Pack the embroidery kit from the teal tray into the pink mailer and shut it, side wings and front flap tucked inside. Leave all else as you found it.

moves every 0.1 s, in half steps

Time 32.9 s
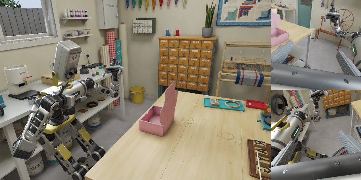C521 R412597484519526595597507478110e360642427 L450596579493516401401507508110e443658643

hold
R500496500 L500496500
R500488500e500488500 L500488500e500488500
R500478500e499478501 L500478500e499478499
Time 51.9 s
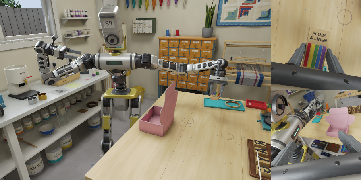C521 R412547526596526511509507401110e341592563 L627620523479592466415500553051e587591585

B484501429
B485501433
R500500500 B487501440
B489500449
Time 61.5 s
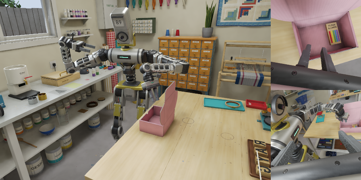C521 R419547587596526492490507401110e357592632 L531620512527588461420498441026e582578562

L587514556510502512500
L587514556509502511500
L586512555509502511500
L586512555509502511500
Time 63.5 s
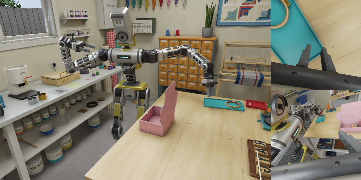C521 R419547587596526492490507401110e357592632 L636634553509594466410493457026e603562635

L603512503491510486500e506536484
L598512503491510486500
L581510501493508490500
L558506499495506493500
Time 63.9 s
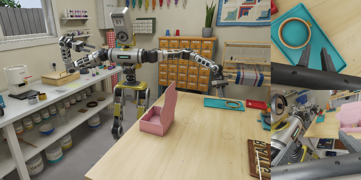C521 R419547587596526492490507401110e357592632 L657637554514590459407498464026e604570630

L531504499497504494500
hold
hold
hold
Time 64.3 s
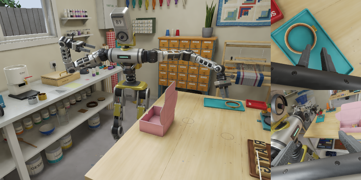C521 R419547587596526492490507401110e357592632 L661637553516589457406500466026e605571628

L504518493
L509536484500498500497
L510544480
L509542481500500500500
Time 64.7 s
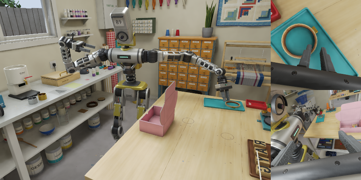C521 R419547587596526492490507401110e357592632 L663642551516589457406500465023e605574623

L506536484
L505530486
L502518491
hold
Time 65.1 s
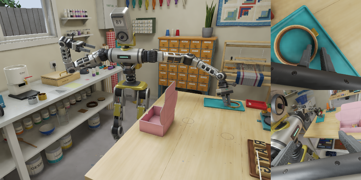C521 R419547587596526492490507401110e357592632 L664650548516589457406500465023e605577617

hold
L500498500500500500477
hold
hold
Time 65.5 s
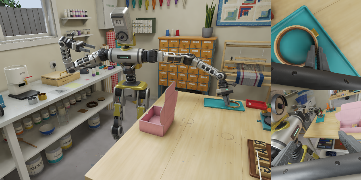C521 R419547587596526492490507401110e357592632 L664650548516589457406500465006e605577617

hold
hold
hold
L499470499
L491440498500498500500e501476525
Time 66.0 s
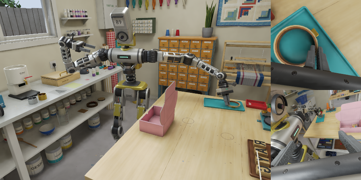C521 R419547587596526492490507401110e357592632 L664648547516589457406500465006e605576618

L471422493501494501500e500466535
L453418486501490501500
L429436483503488506500
L410462485502486510500
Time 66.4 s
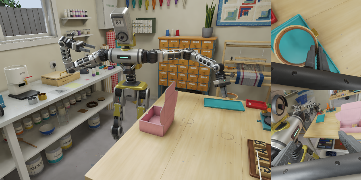C521 R419547587596526492490507401110e357592632 L653631545517590460409499459006e605567626

L398480487502484513500e495472523
L393488489505486515500e495480517
L392492490505486515500e496484510
L392492490505486515500e497486506
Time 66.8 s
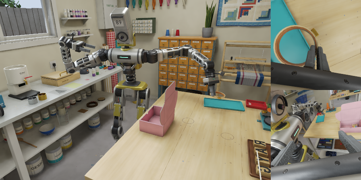C521 R419547587596526492490507401110e356592632 L630628543513593464415492449006e604561630

L394492492505486515500e499488499
L394492492506486514500e501492490
L393492489506486514500
L392492487503484514500
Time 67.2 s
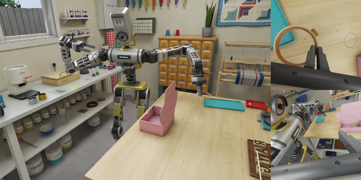C521 R419547587596526492490507401110e357592632 L606626541506595469422486439006e604559628

L393492489505484513500
L395490487503484511500
L395492484503484508500e507514454
L396494483504484504500e508522442
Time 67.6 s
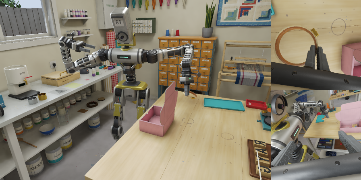C521 R419547587596526492490507401110e357592632 L583624538503596472431482430006e605560621

L399494480503484500500
L397494479503484497500
L399494477503482494500
L401494474501480490500
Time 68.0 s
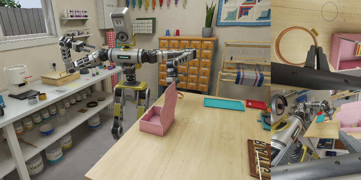C521 R419547587596526492490507401110e356592632 L560622534508596475440485421006e604565600

L403496473501482487500
L404496471501482484500
L404496471501480482500
L404496469501480482500e399532374
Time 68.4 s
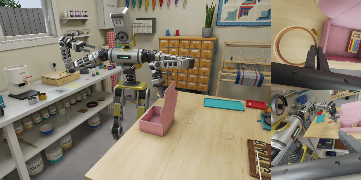C521 R419547587596526492490507401110e356592632 L538621528524595478451492413006e590576571

L406498463501482482500e388506389
L415500454499486480500e393484410
L445508433499492483500e410468436
L477516413500500489500e438464461
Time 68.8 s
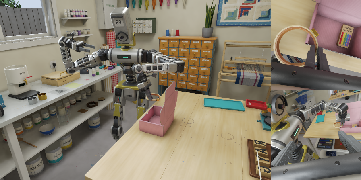C521 R419547587596526492490507401110e356592632 L522621519538591481460498409006e567573551

L507522403500508497500e470478483
L527524405500512500500e487494493
L531520422500512500500
L525514444499510501500
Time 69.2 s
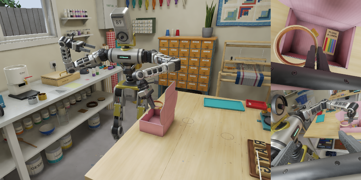C521 R419547587596526492490507401110e356592632 L524626497541589480455500411006e562571548

L514510470
hold
hold
hold
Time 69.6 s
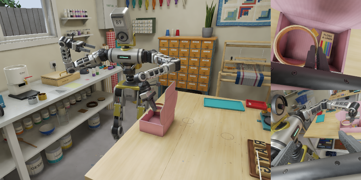C521 R419547587596526492490507401110e356592632 L526627493540589478453500412006e562571548

L504522498
L510546495
L513562495501500499500
L513568495
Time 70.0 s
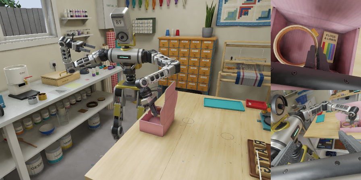C521 R419547587596526492490507401110e356592632 L528638492540589479453500412006e562575548

L511564494
L510556495
L506544497
L501532499500500500510
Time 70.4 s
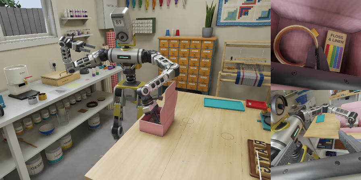C521 R419547587596526492490507401110e356592632 L530648491540589479453500412006e561580548

L499516501500500500507
hold
L503504500
hold
L503502500
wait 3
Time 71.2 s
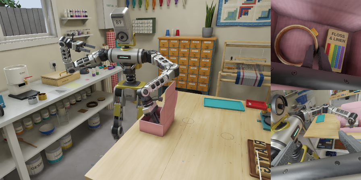C521 R419547587596526492490507401110e356592632 L530650491540589479453500412013e560581548

R498510496500502506497 L499474501
R497522492499504513491 L494442503
R497532489499504518500 L485416508
R495538487499504521494 L476408514500502500500
